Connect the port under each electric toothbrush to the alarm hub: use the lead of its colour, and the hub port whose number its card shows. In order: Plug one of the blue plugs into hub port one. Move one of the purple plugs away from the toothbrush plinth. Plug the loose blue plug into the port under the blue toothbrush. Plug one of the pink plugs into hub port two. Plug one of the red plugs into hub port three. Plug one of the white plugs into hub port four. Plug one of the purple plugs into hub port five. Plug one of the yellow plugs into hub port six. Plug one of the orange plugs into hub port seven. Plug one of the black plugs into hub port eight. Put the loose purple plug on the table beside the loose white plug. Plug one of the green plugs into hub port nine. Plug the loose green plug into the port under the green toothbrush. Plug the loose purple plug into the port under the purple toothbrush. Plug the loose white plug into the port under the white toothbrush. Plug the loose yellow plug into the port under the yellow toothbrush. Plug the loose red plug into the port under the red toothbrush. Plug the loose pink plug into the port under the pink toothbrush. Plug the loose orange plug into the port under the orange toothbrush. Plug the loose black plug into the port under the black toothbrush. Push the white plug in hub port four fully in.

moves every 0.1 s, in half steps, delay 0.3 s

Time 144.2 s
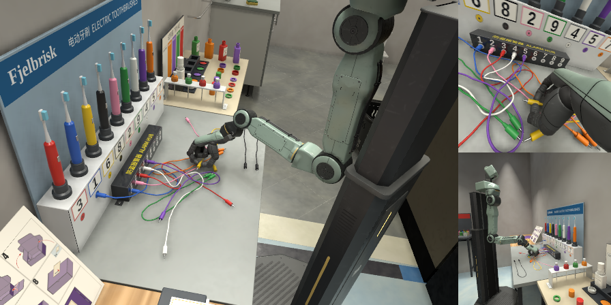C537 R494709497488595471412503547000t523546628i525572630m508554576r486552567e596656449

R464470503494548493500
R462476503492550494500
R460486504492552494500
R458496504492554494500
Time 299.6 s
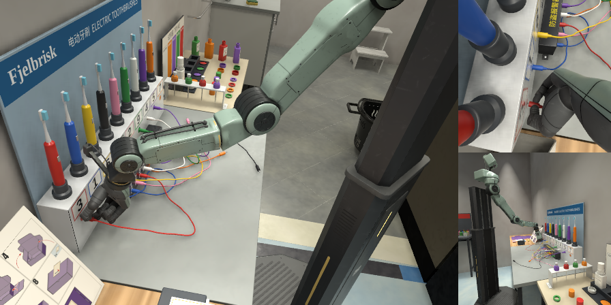C537 R422690404442566452525570567000t522542628i525566631m508554577r487551568e529609436

hold
hold
R486500501500500500500
hold
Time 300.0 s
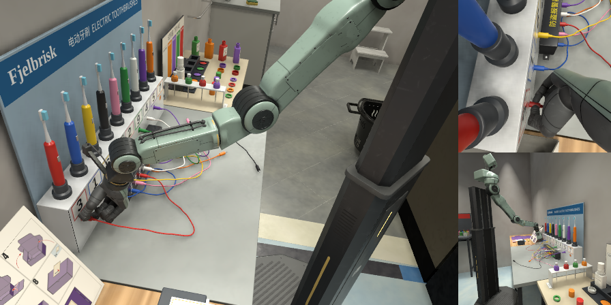C537 R420690405441566453525570566000t520542628i525567631m508554576r487551567e527608435

hold
R488500503t503515493i503486492
R490500502t501500500i500499500
R492500502500496500500t500499500i500501500
R494500499500492500500
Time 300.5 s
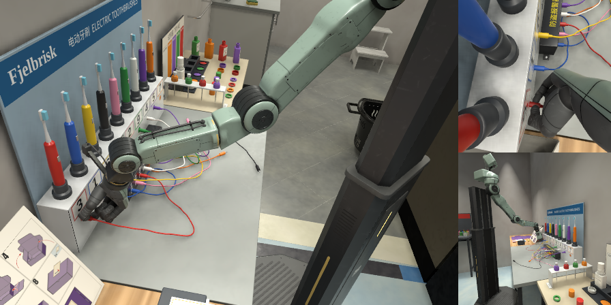C537 R420690405441566453525570566000t520542628i525567631m508554576r487551567e527607435

R500500498500490498500t501499500i500501500
R504500499500488500500t501499500i500501500
R504500499500492500500t500495500i499505500m500500501r500500501
Rt501491501i498511499m500499506r500498506
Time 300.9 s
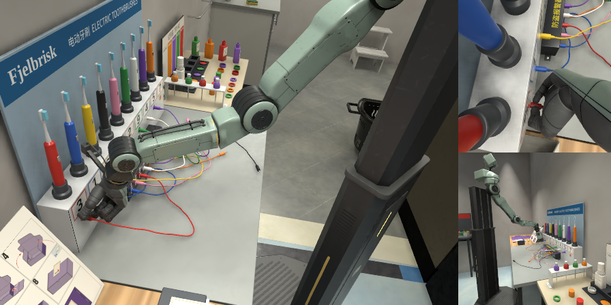C537 R420690405442566452523570567001t520541629i524568631m508554576r487551567e527608436

Rt502493500i499510499m500500507r500499506
Rt502498500i500505500m500500507r500499507
R500500502t501502499m500500507r500499506
R503494503t500502500i500499500m500499506r500499505
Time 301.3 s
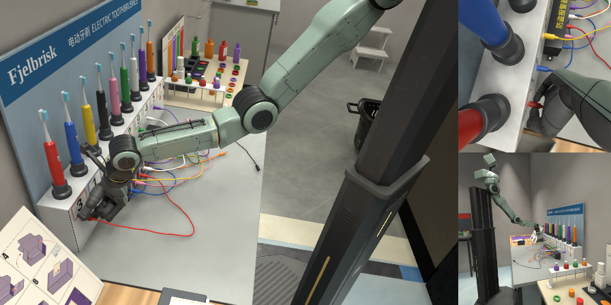C537 R420689405445566448520570568009t520536629i524574631m508553578r487550569e528608437

R509486504r500499503
R522472505
R536462506m500500501r500500501
R551460516502502500500
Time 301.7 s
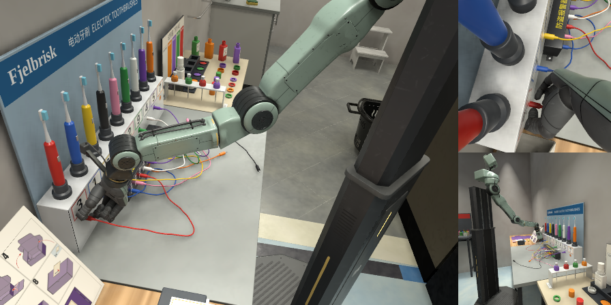C537 R420689405445566448520570568012t522534628i524579631m508553588r487549578e528609437

R561462531504504499500
R556474554508508498500
R548488579509510496500
R540498597511512495500
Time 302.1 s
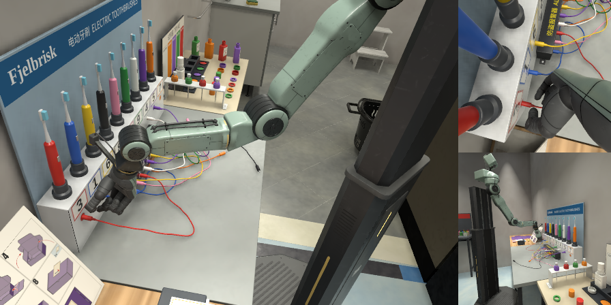C537 R428682407445566449521570569012t522535629i523578630m508552589r487548580e538616440

R536502607515516494500
R535504613515516492500
R534502613515516492500
R533500611515516492500
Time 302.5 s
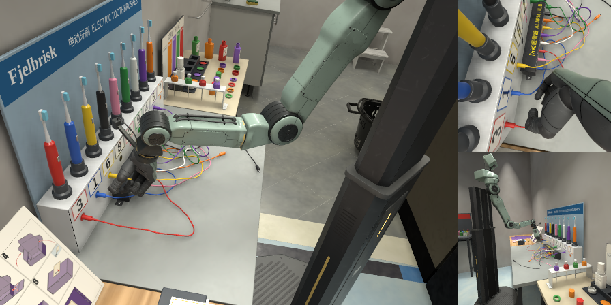C537 R439678424443571458527564572012t522535629i523578630m508552590r487549580e549622446

R534500613515516492500
R533500613515518492500
R533500613514518490500
R531500612514516490500
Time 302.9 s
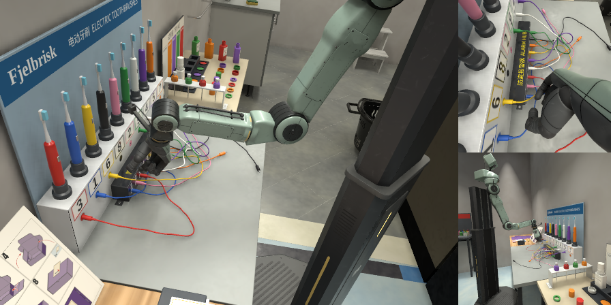C537 R448678452444579475541553574012t522535629i523578630m508552590r487549580e556625453

R531500612516516490500
R533500611514516488500
R533500613514516488500
R532500614514518488500
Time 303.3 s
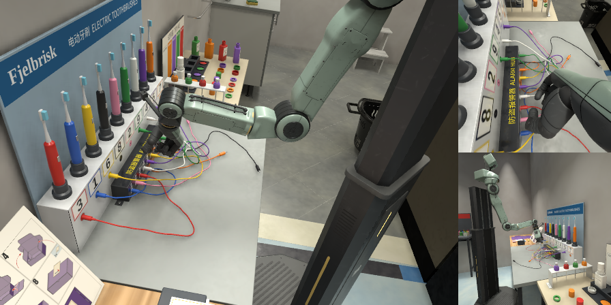C537 R455679475446583487552544573012t522535629i523578630m508552590r487549580e558626456

R531500612514518488500
R530498614514516488500
R531500612512516489500
R531502610512516489500
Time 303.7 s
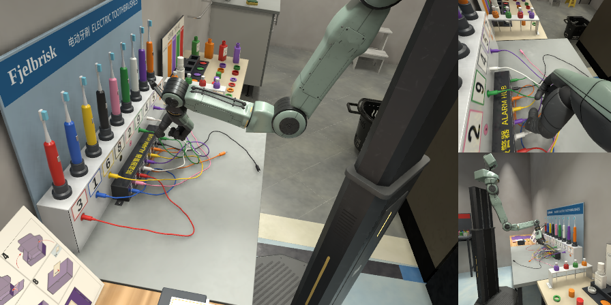C537 R462679500453588502564533570012t522535629i523578630m508552590r487549580e557625461

R530506606511516487500
R525516597509514487500
R523524587508512490500
R521530579508512492500
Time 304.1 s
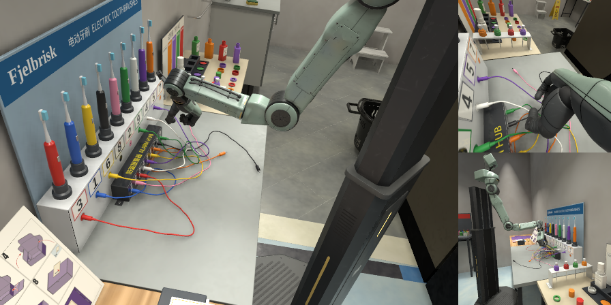C537 R470679525461591514574521564012t522535629i523578630m508552590r487549580e553623468

R520534575508512492500
R520536573508510490500
R517536572506510490500
R516534566504510493500
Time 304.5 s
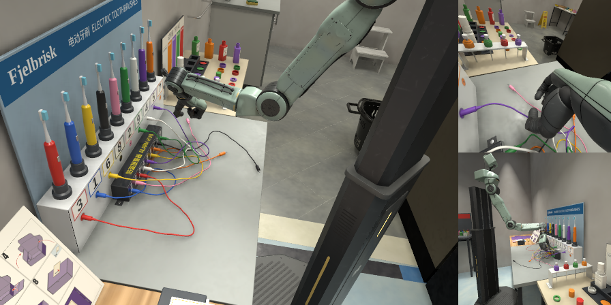C537 R475684545471593523581512557012t522535629i523578630m508552590r487549580e547620475

R516528558505508495500
R512520540505506495500
R506512525
R503506512501502498500
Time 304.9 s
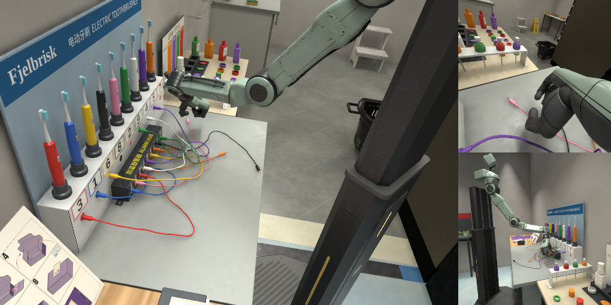C537 R480692561479594528586504551012t522535629i523578630m508552590r487549580e539613485

hold
hold
hold
hold
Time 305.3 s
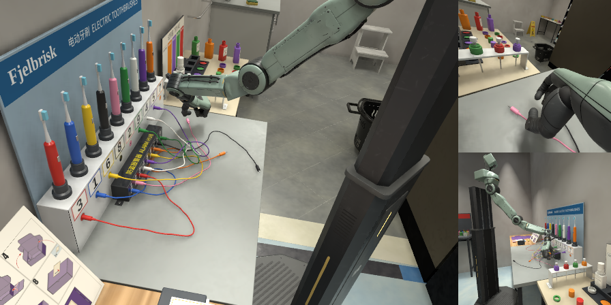C537 R482695568482593531587500549012t522535629i523578630m508552590r487549580e533608490

hold
R498498499
hold
hold
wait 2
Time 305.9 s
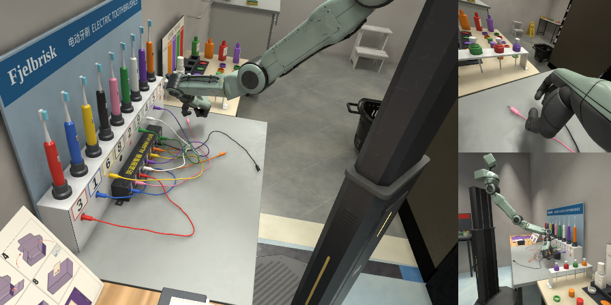C537 R482695568483593531587500548012t522535629i523578630m508552590r487549580e533608490

Re505512497
hold
Re511528493
R500498500e515538492
Re516542490
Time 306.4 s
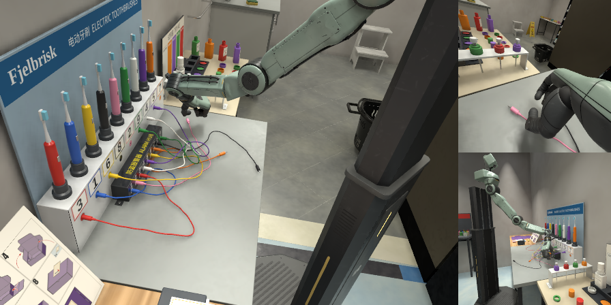C537 R482695568483593531587500549012t522535629i523578630m508552590r487549580e533609490

Re513540493
Re513544493
Re511546493
Re509548494
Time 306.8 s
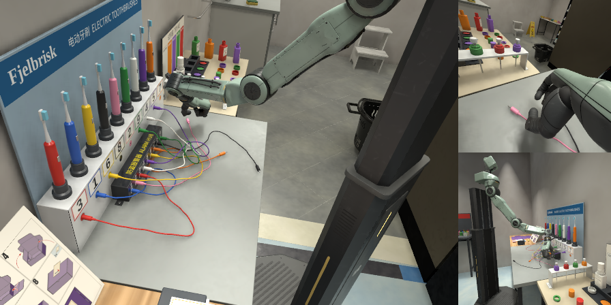C537 R482695568482593531587500549012t522535629i523578630m508552590r487549580e536616488

Re509548496
Re507546496
Re505544497
Re504542499
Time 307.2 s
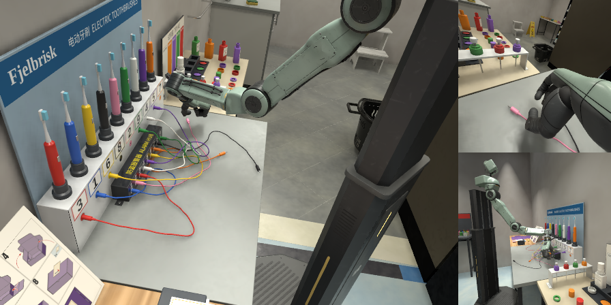C537 R482695568482593531587500549012t522535629i523578630m508552590r487549580e538626487

Re502540500
Re502536500
Re502530500
Re500526500
